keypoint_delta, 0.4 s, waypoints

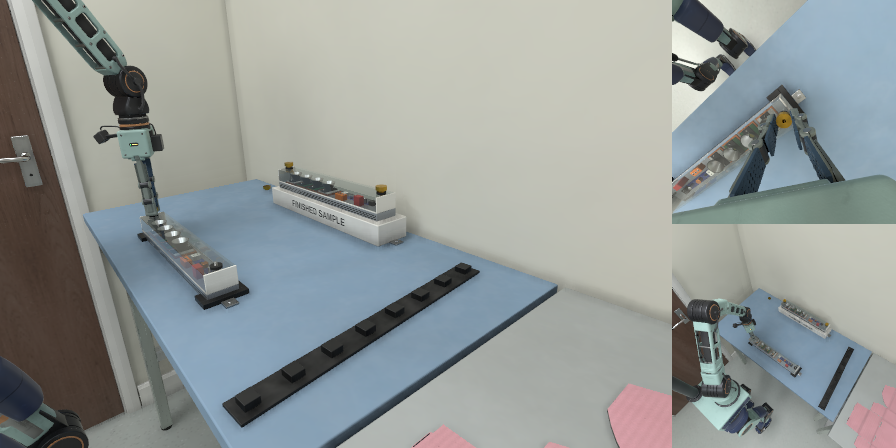R -457 274 937, 0 100 0, -24 0 97, 24. Base. Camera 355, -2 34 94, 100 4 0

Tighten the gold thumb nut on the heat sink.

R500500500496500508505500492 B500500500
